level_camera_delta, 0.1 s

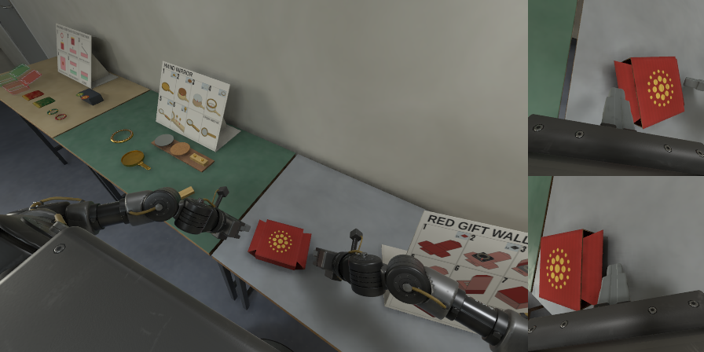R 166 694 297, -31 77 56, 92 39 -4, 0. L -58 663 371, 57 77 27, 72 -33 -61, 0. Base. Camera 727, 0 75 67, 100 0 0

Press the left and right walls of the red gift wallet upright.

R500500500500500500500 L494518497493486497501 B500500500
